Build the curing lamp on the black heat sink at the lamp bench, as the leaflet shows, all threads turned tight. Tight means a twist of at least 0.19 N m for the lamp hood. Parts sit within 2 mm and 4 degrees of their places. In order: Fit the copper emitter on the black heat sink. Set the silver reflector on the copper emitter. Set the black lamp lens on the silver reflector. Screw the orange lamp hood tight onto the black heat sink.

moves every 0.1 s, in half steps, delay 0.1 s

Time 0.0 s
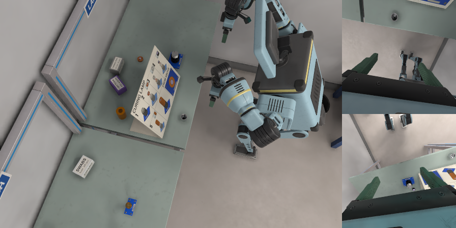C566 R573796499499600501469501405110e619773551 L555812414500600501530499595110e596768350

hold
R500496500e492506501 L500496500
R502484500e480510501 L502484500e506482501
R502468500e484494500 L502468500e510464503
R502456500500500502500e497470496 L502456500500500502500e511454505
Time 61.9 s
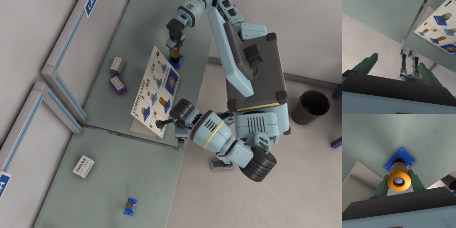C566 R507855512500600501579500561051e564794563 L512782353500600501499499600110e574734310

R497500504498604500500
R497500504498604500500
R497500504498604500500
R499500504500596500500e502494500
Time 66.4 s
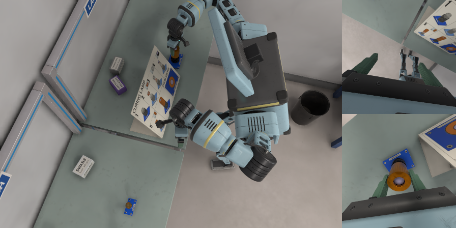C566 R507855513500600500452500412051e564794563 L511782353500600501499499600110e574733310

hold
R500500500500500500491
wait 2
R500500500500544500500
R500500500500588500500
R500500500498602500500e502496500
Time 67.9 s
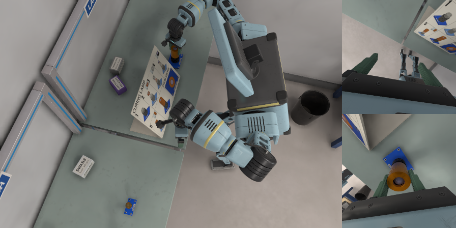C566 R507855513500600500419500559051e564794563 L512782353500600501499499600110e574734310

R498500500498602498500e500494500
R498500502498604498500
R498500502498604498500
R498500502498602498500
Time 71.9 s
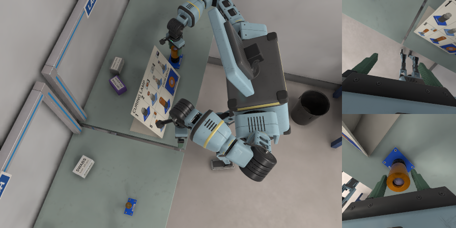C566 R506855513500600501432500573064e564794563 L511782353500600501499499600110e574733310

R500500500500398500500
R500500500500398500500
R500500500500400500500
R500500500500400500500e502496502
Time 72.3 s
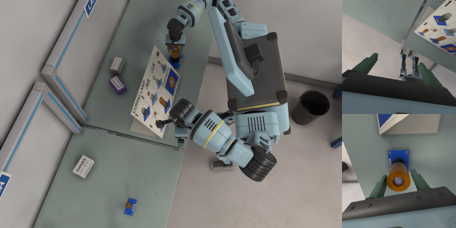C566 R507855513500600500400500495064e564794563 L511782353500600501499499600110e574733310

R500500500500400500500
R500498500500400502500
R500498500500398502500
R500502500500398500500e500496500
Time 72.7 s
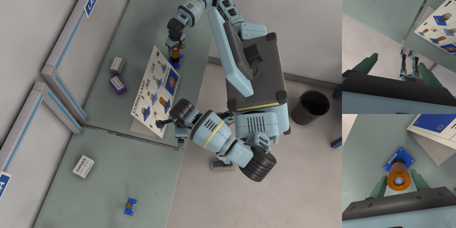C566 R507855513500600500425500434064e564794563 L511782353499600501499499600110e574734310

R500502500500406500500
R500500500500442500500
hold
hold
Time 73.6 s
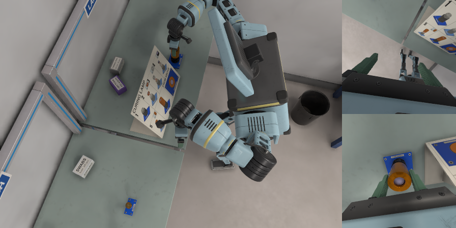C566 R507855513500600500480500402054e564794563 L511782353500600500499499600110e574733310

hold
R500500502500500500492
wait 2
R500500502500546500500
R500500502500592500500
R500500502500608500500
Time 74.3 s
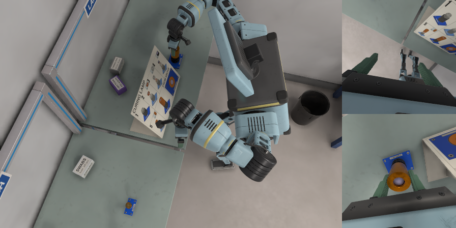C566 R507855513500600500458500409050e564794563 L511782353500600501499499600110e574733310

R500500502500608500500e500494500
R500500502500608500500
R500500502498610500500
R500500500498610500500
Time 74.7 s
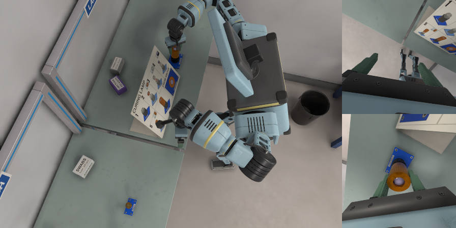C566 R507855513500600500405500469050e564793563 L511782353500600501499499600110e574734310

R500500500500608500500
R498500500500608500500e500494500
R498500502500608498500
R498500502498608498500
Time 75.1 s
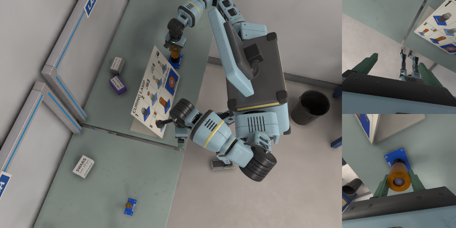C566 R507855513500600500413499549050e564794563 L512781354499600501499499600110e574733310

R498500502498608498500
R498500502498608498500
R498500502498608498500e500496500
R498500502498608498500
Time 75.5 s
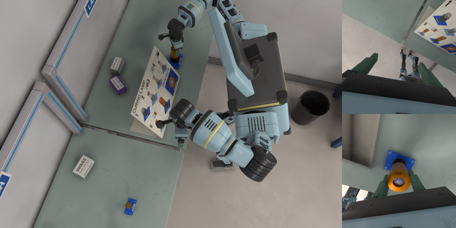C566 R507855513500600501467499594050e564794563 L512782353500600501499499600110e574733310

R498500502498608500500
R498500502498608500500
R498500502498604500500e500496500
R498500502498586500500
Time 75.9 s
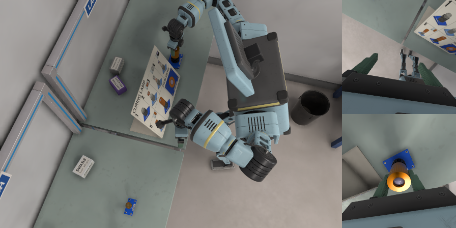C566 R507855512500600501555499584050e564794563 L511782353500600501499499600110e574733310

R498500502498562500500
R500500502498534500500
hold
hold
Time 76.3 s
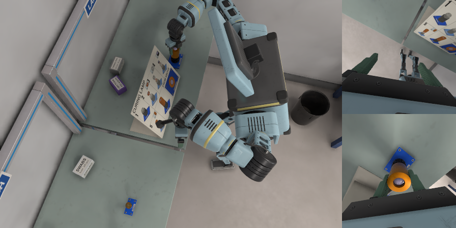C566 R507855513500600501582500558050e564794563 L511782353500600501499499600110e574733310

R500498502498524500500
R500498502498546500500
R500500502498556500500
R500500500500556500500
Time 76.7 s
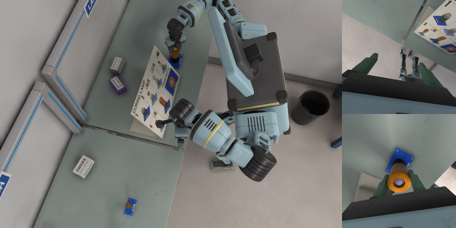C566 R507855513500600500592500540051e564794563 L511782354500600500499499600110e574733310

R500500498500556500500
R500500500500552500500
R500500500500536500500e500494500
hold
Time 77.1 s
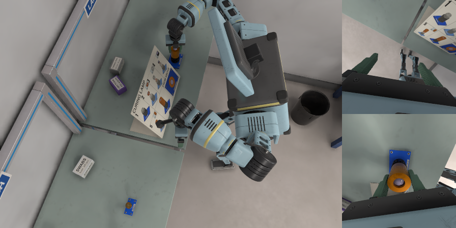C566 R507855513500600500600500504051e564794563 L511782354500600500499499600110e574733310

hold
R498500500
R498500500500502500525
hold
hold
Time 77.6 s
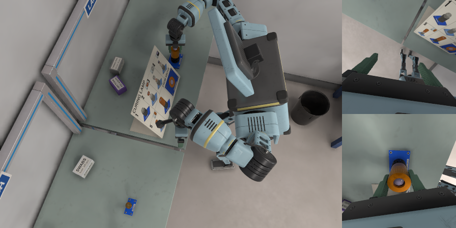C566 R507855513500600500600500502052e564793563 L511782354500600501499499600110e574733310

R500500500500502500500
hold
hold
R500484500
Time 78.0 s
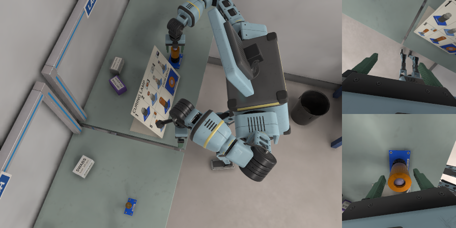C566 R507855513500600500600500501076e564793563 L511782354500600501499499600110e574733310

R502464498
R504436487
R511418474
R516416456
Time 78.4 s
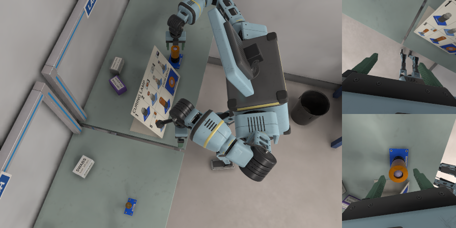C566 R507845511500600500600500501076e564792563 L511782354500600500499500600110e574733310

R520424445e472466485
R520440447e473466483
R517458452
R512474466
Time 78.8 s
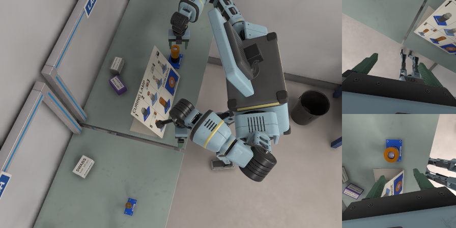C566 R511830501500600500600500501076e559785560 L511782353500600501499499600110e574733310

R508484481
R503492492
hold
hold
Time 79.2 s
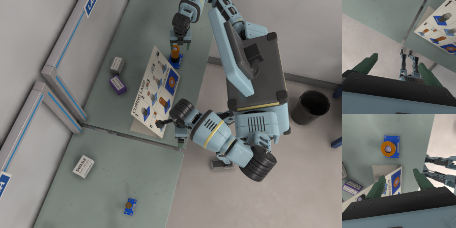C566 R513826496500600500600500501076e556782558 L511782353500600500499500600110e574733310

hold
hold
hold
hold
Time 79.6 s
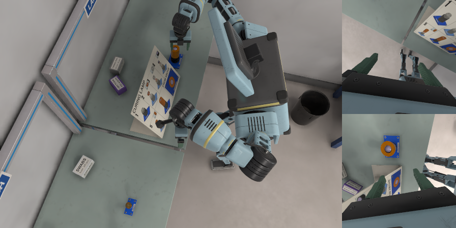C566 R513826496500600500600500501076e556782558 L511782353500600501499499600110e574733310

hold
hold
hold
hold
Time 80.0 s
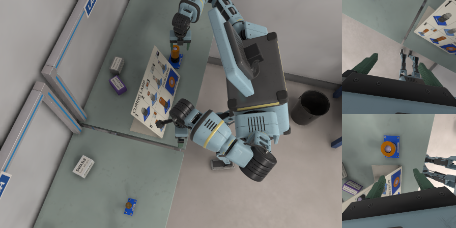C566 R513826496500600500600500501076e556783558 L511782353500600501499499600110e574733310

done
